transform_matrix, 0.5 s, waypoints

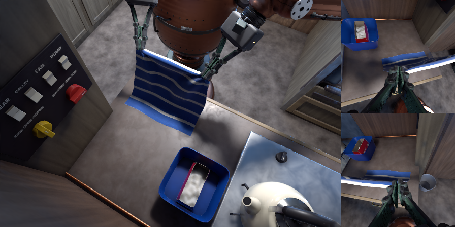R 454 0 222, 60 23 -76, 36 -93 0, 2. L 452 252 222, 55 -28 -79, -44 -90 0, 1. Camera 847 337 758, -36 -20 -91, -49 87 0
right matrix: 0.711 0.360 0.604 0.454 0.277 -0.933 0.229 0.000 0.646 0.005 -0.764 0.222; gripper: 0.002
left matrix: 0.705 -0.443 0.554 0.452 -0.346 -0.897 -0.276 0.252 0.619 0.003 -0.785 0.222; gripper: 0.001

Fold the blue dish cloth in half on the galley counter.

right matrix: 0.654 0.359 0.666 0.451 0.255 -0.933 0.253 0.019 0.712 0.004 -0.702 0.334; gripper: 0.005
left matrix: 0.703 -0.435 0.563 0.448 -0.341 -0.900 -0.270 0.273 0.624 -0.002 -0.781 0.334; gripper: 0.000
